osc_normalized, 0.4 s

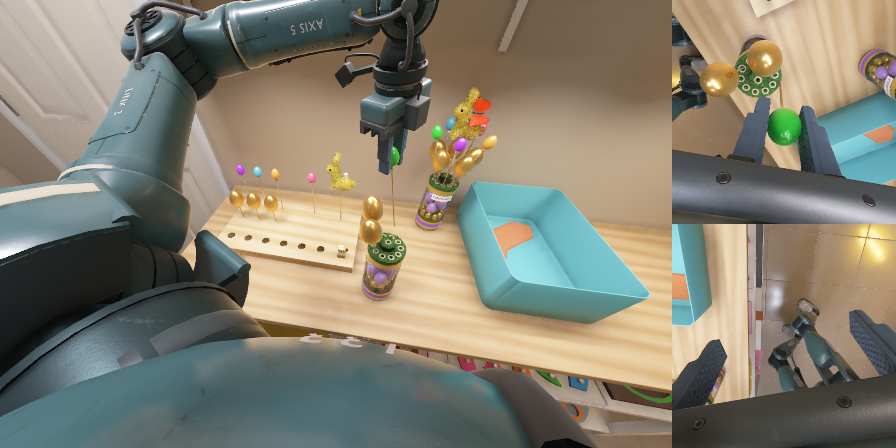R 409 -378 484, -1 0 -100, -70 -72 1, 110. L 443 188 386, 12 -4 -99, 98 -15 13, 25. Base. Head 37 46. Camera 94 48 599, 56 42 -72, 60 -80 0

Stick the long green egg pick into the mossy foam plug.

[0.000, 0.000, 0.000, 0.000, 0.000, 0.000, -1.00, -0.223, 0.019, -0.044, -0.037, -0.009, -0.008, 0.60, 0.000, 0.000, 0.000, 0.000, 0.000]
